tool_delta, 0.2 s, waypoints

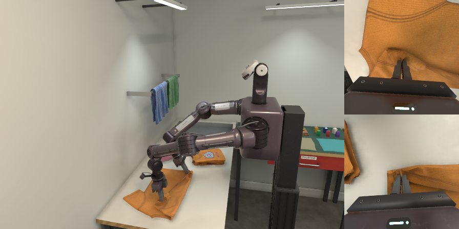R 69 880 1478, 47 87 -13, -26 0 -97, 3. L -88 875 1191, 13 99 -3, 26 0 96, 4. Base. Camera 1713, -1 31 95, 100 4 0

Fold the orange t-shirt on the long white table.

R498500501500500500498 L502500506500500500497 B499500500
